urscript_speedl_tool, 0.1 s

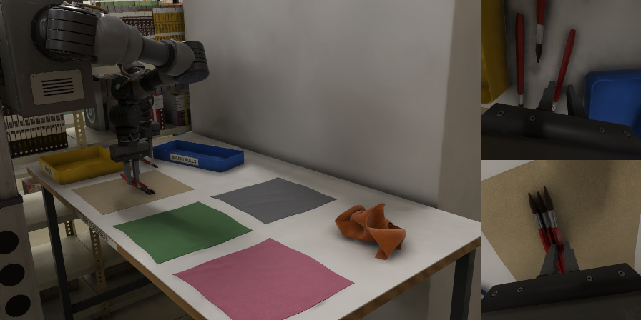R -360 483 1417, 0 100 0, -82 0 -58, 13. L -373 484 1703, 0 100 0, 82 0 58, 23. Base. Camera 514, -1 29 96, 100 4 0

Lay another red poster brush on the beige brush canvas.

speedl(in_tool([-0.001, 0.000, 0.013, 0.00, 0.00, 0.00]), a=5) # right
rq_move(235) # right
speedl(in_tool([-0.005, -0.002, 0.038, -0.01, -0.02, 0.00]), a=5) # left
rq_move(201) # left
set_base([0.000, 0.000, 0.00])
